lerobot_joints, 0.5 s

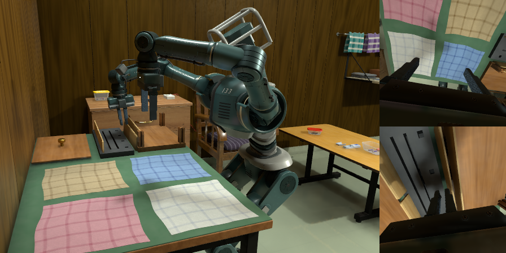R joints 118 37 -118 85 -64 87 -51, 498 -220 96, -10 -1 -99, -99 -3 10, 12. L joints 137 38 -120 80 -56 98 -145, 483 251 246, 0 0 -100, 0 -100 0, 110. Torso joints 247. Base. Camera 684 1186 458, -33 -91 -26, -94 33 2
{"right_j1.pos": 117.7, "right_j2.pos": 36.9, "right_j3.pos": -117.5, "right_j4.pos": 85.0, "right_j5.pos": -63.6, "right_j6.pos": 87.4, "right_j7.pos": -51.0, "right_grip.pos": 11, "left_j1.pos": 136.8, "left_j2.pos": 38.1, "left_j3.pos": -120.2, "left_j4.pos": 80.4, "left_j5.pos": -55.7, "left_j6.pos": 98.0, "left_j7.pos": -144.9, "left_grip.pos": 100, "t1.pos": 247.2, "forward.pos": 0.0, "left.pos": 0.0, "turn_left.pos": 0.0}

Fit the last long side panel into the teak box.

{"right_j1.pos": 120.3, "right_j2.pos": 38.9, "right_j3.pos": -118.7, "right_j4.pos": 90.0, "right_j5.pos": -62.9, "right_j6.pos": 86.8, "right_j7.pos": -48.8, "right_grip.pos": 14, "left_j1.pos": 136.9, "left_j2.pos": 38.1, "left_j3.pos": -120.2, "left_j4.pos": 80.3, "left_j5.pos": -55.6, "left_j6.pos": 98.1, "left_j7.pos": -145.0, "left_grip.pos": 100, "t1.pos": 246.7, "forward.pos": 0.0, "left.pos": 0.1, "turn_left.pos": 0.0}
